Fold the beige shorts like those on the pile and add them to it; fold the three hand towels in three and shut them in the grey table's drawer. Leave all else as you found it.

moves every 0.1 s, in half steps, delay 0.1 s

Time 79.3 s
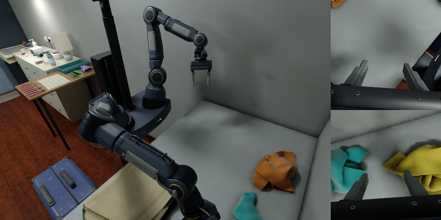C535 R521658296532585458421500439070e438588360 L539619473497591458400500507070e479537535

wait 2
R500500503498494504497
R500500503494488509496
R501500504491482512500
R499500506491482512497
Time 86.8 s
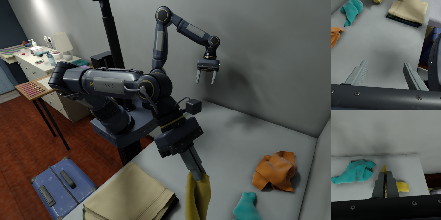C535 R513591314541573446432485428003e419556379 L543614467473568432407500537070e495539535

R509430558517522472500 L499494496492506503500
R510434560517522472500 L499494498492506503500
R511434564517522472500e494482522 L499494498494506502500
R514438565515522474500 L498494497495504504500
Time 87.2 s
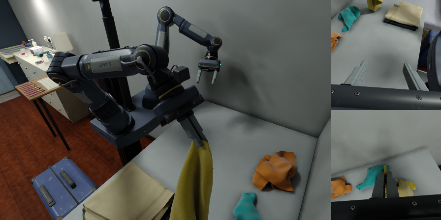C535 R516577326547571447420508440003e417550386 L544613466468564430409500542070e498540535

R512440566515522474500 L498494494494504505500
R512442569517522472500 L499494496492506503500
R509446568518522474500 L499494498494506502500
R509448568516522475500 L498492497494506502500
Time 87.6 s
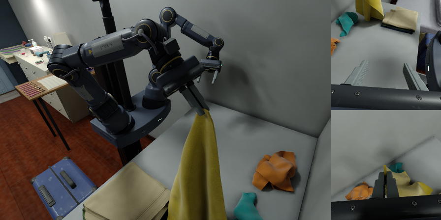C535 R519565340552567447416531456003e416547391 L544612465464560429411500545070e501540534

R506452568516522475500 L499492496494504502500
R502456566517520477500 L499494496494504502500
R500458570519520478500 L499494496495504504500
R499460568519520478500 L498494497497504502500
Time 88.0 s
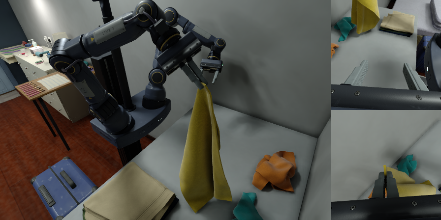C535 R520555355555564447417550474003e415543397 L544611464460556428412500548070e503541534

R498462570520520480500 L498494497496504501500
R494464572518520481500 L498494497496504501500
R494468572518518481500 L499494496497504502500
R493468573518518481500 L499494496497504502500
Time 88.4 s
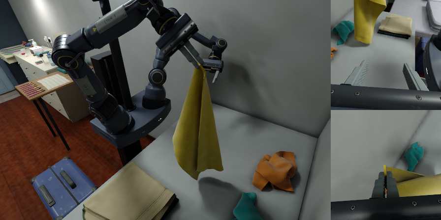C535 R520546372557563448424565497003e415541402 L544610463457554427414500551070e506542534

R492470572518518484500 L498494497497504502500
R492470572517516482500 L498494497497504502500
R492474569517516482500 L498494497496502501500
R491476567516516485500 L498496497496502501500
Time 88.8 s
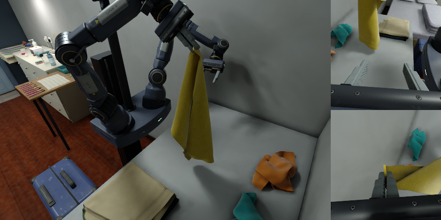C535 R519541385558563449433573512003e416540404 L544609462454551427415500553070e508542534

R491478567515516486500 L498496497497502502500
R490480563514514485500e515498506 L500496497497504502500
R490482560514514485500e513498508 L498494497
R489482558513512488500 L498494497498502501500
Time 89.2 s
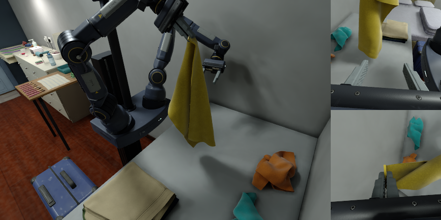C535 R517536400559562449444578530003e419539407 L544608461452549427417500555070e510543533

R489484558513512488500 L498494497497502502500
R491486552512512489500
R495492529 L497498500497502500500
R496496511503502498500 L497498500
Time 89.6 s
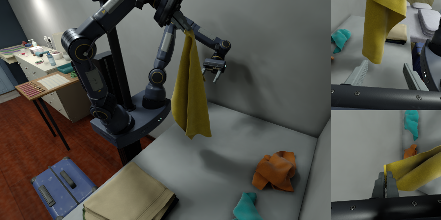C535 R516534410560562449452579539003e421539410 L544608461451547427417500556070e511544533

L497498500500500500500
hold
hold
hold
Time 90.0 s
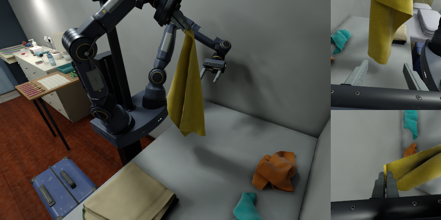C535 R516534411560562449453579540003e422538410 L544608461450547427417500556070e511544533

R494500499 L496498498
R493500498 L494498499
L494498499
hold
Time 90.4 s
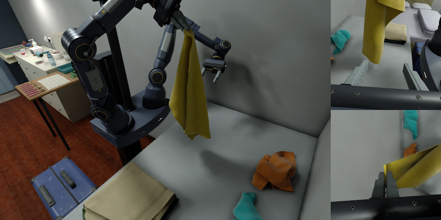C535 R516534410560562449453579540003e421538410 L544608461450547427417500556070e511544533

L497498500
hold
hold
hold
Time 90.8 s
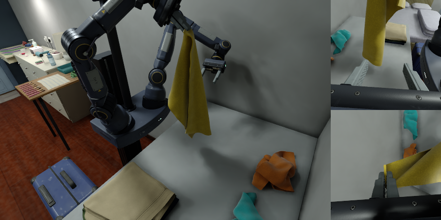C535 R516534410560562449453579540003e421538410 L544608461450547427417500556070e511544533

hold
R497498500499500498500
hold
hold
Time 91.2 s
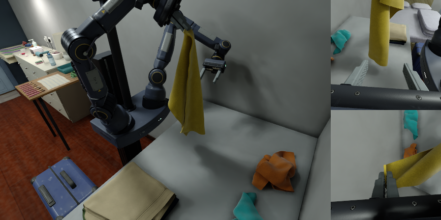C535 R516534410560561449453579539003e421538410 L544608461450547427417500556070e510544533

hold
hold
hold
hold
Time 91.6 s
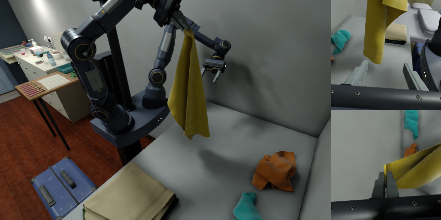C535 R516534410560561449453579539003e421538410 L544608461450547427417500556070e511544533

hold
hold
hold
hold
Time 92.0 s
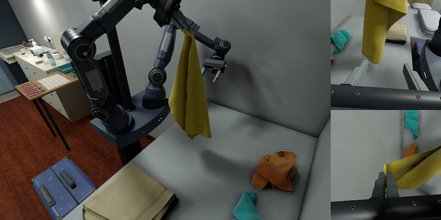C535 R516534410560561449453579539003e421538410 L544608461450547427417500556070e511544533

hold
hold
hold
hold
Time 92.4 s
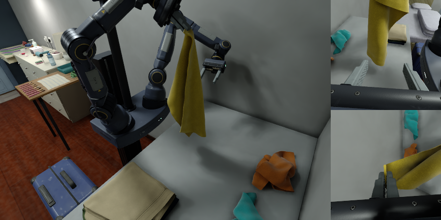C535 R516534410560561449453579539003e421538410 L544608461450547427417500556070e511544533

hold
hold
hold
hold
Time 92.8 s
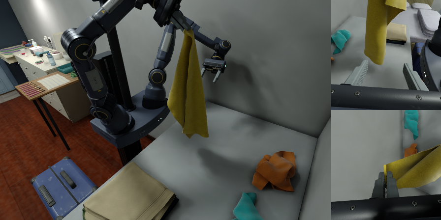C535 R516534410560561449453579539003e421538410 L544608461450547427417500556070e511544533

hold
hold
hold
hold
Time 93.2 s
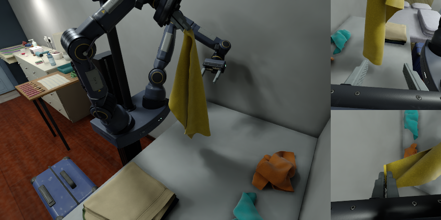C535 R516534410560561449453579539003e421538410 L544608461450547427417500556070e511544533

hold
hold
hold
hold
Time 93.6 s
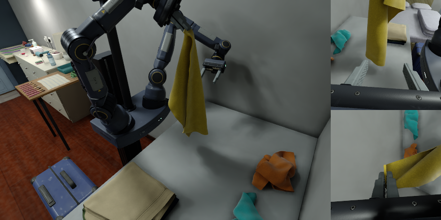C535 R516534410560561449453579539003e421538410 L544608461450547427417500556070e511544533

hold
hold
hold
hold
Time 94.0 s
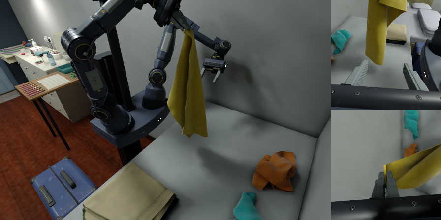C535 R516534410560561449453579539003e421538410 L544608461450547427417500556070e511544533

hold
hold
hold
hold
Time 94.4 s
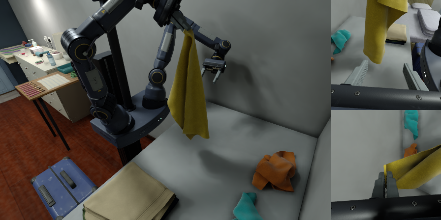C535 R516534410560561449453579539003e421538410 L544608461450547427417500556070e511544533

hold
hold
hold
hold
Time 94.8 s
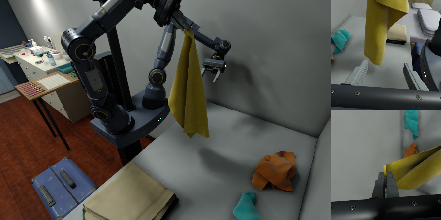C535 R516534410560561449453579539003e421538410 L544608461450547427417500556070e511544533

hold
hold
hold
hold
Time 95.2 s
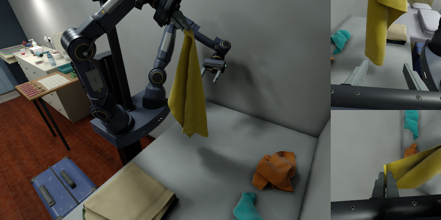C535 R516534410560561449453579539003e421538410 L544608461450547427417500556070e511544533

hold
hold
hold
hold
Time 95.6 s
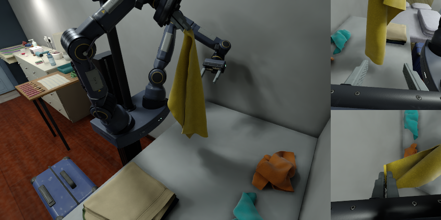C535 R516534410560561449453579539003e421538410 L544608461450547427417500556070e511544533

hold
hold
hold
hold
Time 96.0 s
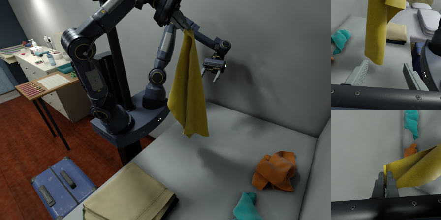C535 R516534410560561449453579539003e421538410 L544608461450547427417500556070e511544533

hold
hold
hold
hold
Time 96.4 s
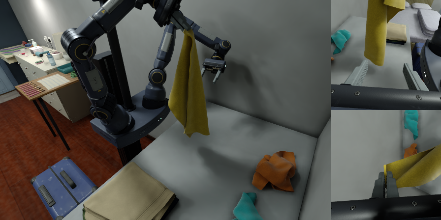C535 R516534410560561449453579539003e421538410 L544608461450547427417500556070e511544533

hold
hold
hold
hold
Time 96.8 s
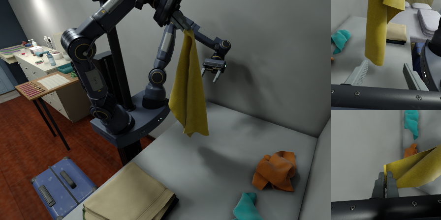C535 R516534410560561449453579539003e421538410 L544608461450547427417500556070e511544533

hold
hold
hold
hold
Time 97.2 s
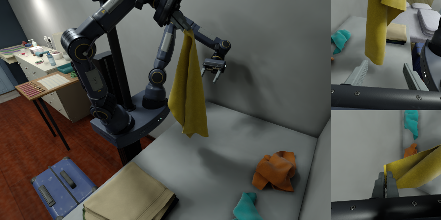C535 R516534410560561449453579539003e421538410 L544608461450547427417500556070e511544533

hold
hold
hold
hold
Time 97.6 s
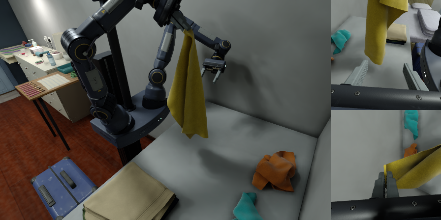C535 R516534410560561449453579539003e421538410 L544608461450547427417500556070e511544533

hold
hold
hold
hold
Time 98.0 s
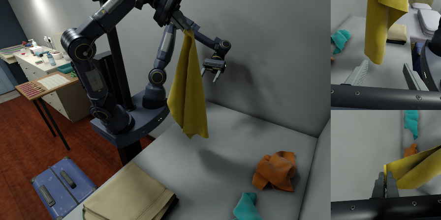C535 R516534410560561449453579539003e421538410 L544608461450547427417500556070e511544533

hold
hold
hold
hold
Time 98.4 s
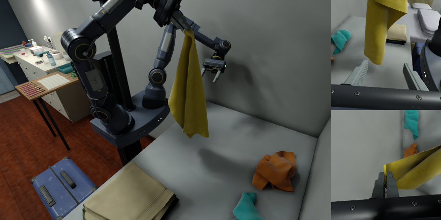C535 R516534410560561449453579539003e421538410 L544608461450547427417500556070e511544533

hold
hold
hold
hold
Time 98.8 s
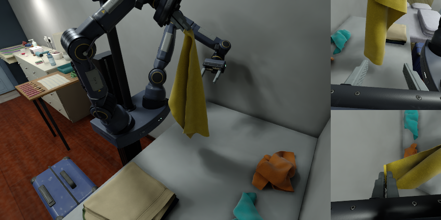C535 R516534410560561449453579539003e421538410 L544608461450547427417500556070e511544533

hold
hold
hold
hold
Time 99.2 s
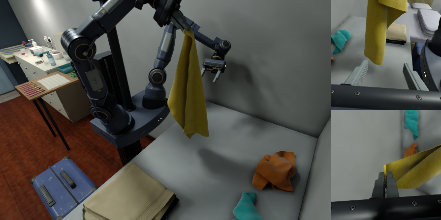C535 R516534410560561449453579539003e421538410 L544608461450547427417500556070e511544533

hold
hold
hold
hold
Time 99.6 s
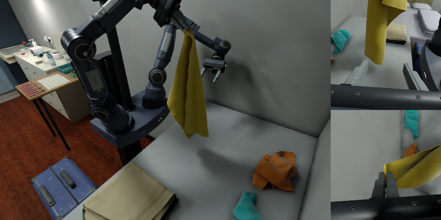C535 R516534410560561449453579539003e421538410 L544608461450547427417500556070e511544533

hold
hold
hold
hold
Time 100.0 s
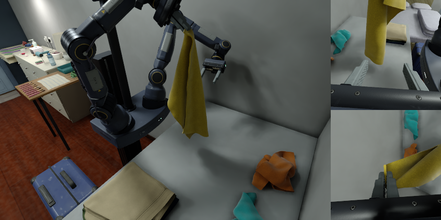C535 R516534410560561449453579539003e421538410 L544608461450547427417500556070e511544533

hold
hold
hold
hold
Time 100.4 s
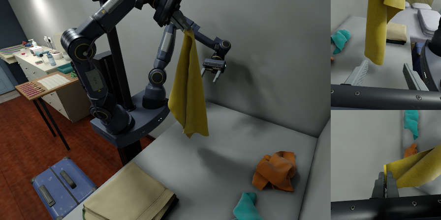C535 R516534410560561449453579539003e421538410 L544608461450547427417500556070e511544533

hold
hold
hold
hold
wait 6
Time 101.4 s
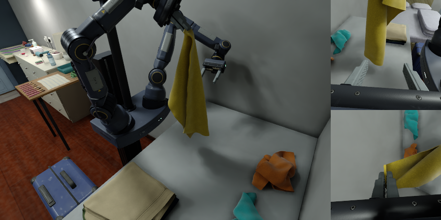C535 R516534410560561449453579539003e421538410 L544608461450547427417500556070e511544533

hold
hold
hold
hold
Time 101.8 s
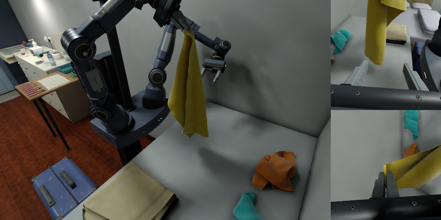C535 R516534410560561449453579539003e421538410 L544608461450547427417500556070e511544533

hold
hold
hold
hold
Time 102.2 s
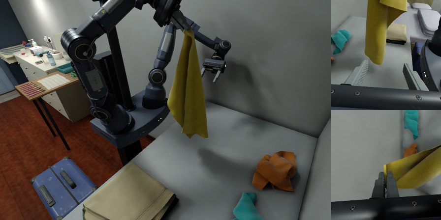C535 R516534410560561449453579539003e421538410 L544608461450547427417500556070e511544533

hold
hold
hold
hold
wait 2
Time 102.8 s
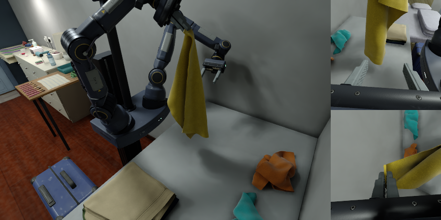C535 R516534410560561449453579539003e421538410 L544608461450547427417500556070e511544533

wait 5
R500498503500494500500 L495494496500502500500
R502500503500486500500 L494492495498504501497
R502500503500482500500 L491490494498506501500
R504500502502480499500 L490488493498506501500
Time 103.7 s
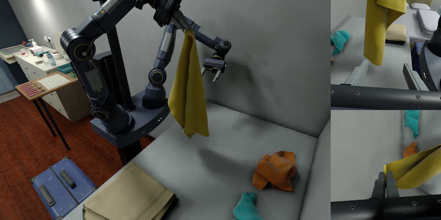C535 R517534411563561452451579537003e420538409 L544607460449546427418500557070e511544533

R506500505502478499500 L490486490498504501500
R506500505500476500500 L490486490498506501500
R506500505500474500500 L488486491498506501500
R506500505500472500500 L488486491497506502496
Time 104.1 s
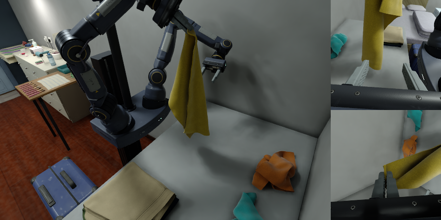C535 R518534412569562463446579529003e416539408 L542604458446545429421500561067e512544533

R505500506499472498500 L487484490497508502500
R506500508499470498500 L489484488497508502500
R508500507502470499500 L489484488497508502500
R508500507502470499500 L487484490497508502496
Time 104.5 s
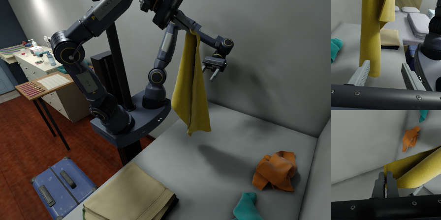C535 R521535413576561480441579515003e411539406 L540601456441542432424500565063e513544532

R508500507500470500500 L487482490497508502500
R506500508500468500500 L487482490498508501500
R506500508500468500500e509508478 L487482490498508501500
R506500508500470500500 L487484490497508502497
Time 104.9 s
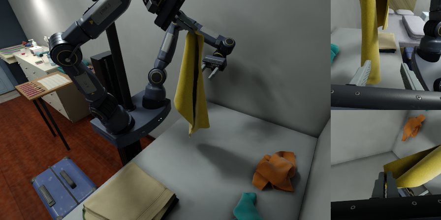C535 R523535415579561498439579501003e411541403 L538598453436540435429500570059e515545531

R505502506500470500500 L489484488497508502500
R506500508500470500500 L490484490497506502500
R505500506500472500500 L488484491497506502500
R503500508500472500500 L488486491497508502497
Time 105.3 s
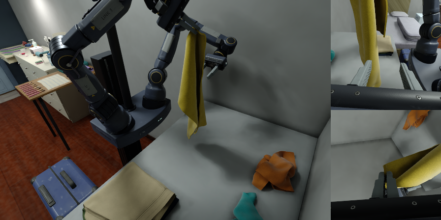C535 R525536416577562515440579488003e415543398 L536594451432538437432500574056e516545530

R503500508500474500500 L488486491498508501500
R503500508500476500500 L490486493498506501500
R502502506500478500500 L490486493498504501500
R501500504500478500500 L491488492500504503500
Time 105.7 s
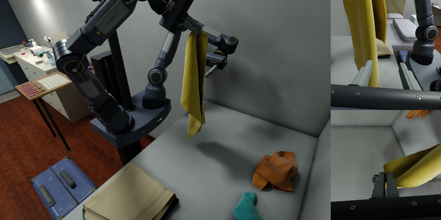C535 R526536417574562528442579478003e419544395 L534592449429536440436500577053e517546530

R501500504500480500500 L492488493498506501500
R501500504502482499500 L494490495497506502497
L493494498
R498500501500496500500
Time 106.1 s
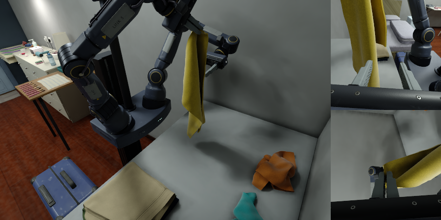C535 R527536418569561538446579470003e423546392 L533590448426534443439500579053e519546529

R497498502
L498498501
hold
hold
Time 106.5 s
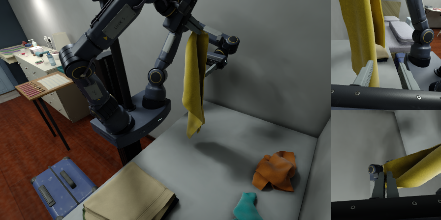C535 R527536418568562540447579469003e424547392 L533590447425534443439500579050e519546529

hold
hold
hold
hold
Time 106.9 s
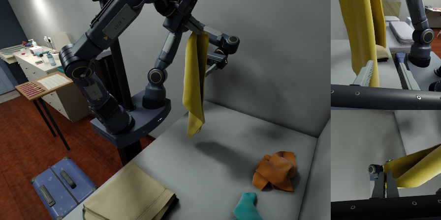C535 R527536418568562540447579469003e424547392 L533590447425534443439500579050e519546529

hold
hold
hold
hold
hold
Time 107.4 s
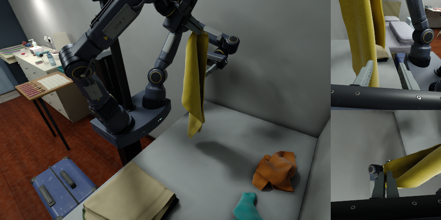C535 R527536418568562540447579469003e424547392 L533590447425534443439500579050e519546529

hold
hold
hold
hold
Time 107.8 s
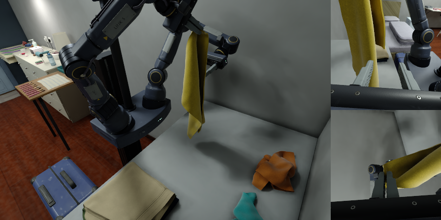C535 R527536418568562540447579469003e424547392 L533590447425534443439500579050e519546529

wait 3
L484494489500500500495
L470488477500500500487
L461486469
L461488469502500499478
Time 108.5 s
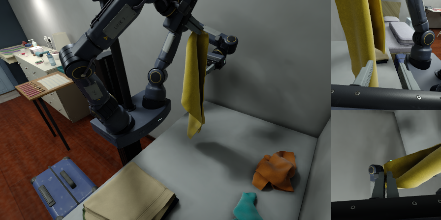C535 R527536418568562540447579469003e424547392 L528588443425534443439500579037e517545528

L460490467
L461492469
L461496472
L463500475
